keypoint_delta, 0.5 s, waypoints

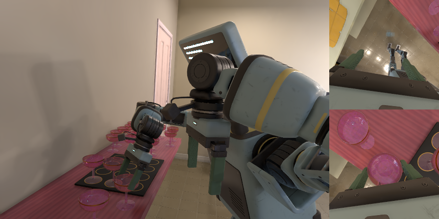R -117 367 730, -38 90 -23, -53 -1 85, 89. L 89 193 430, 0 100 0, -22 0 98, 110. Base. Camera 465, 1 14 99, 100 -6 0

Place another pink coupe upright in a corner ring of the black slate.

R501473510496500507505500494 L500500500
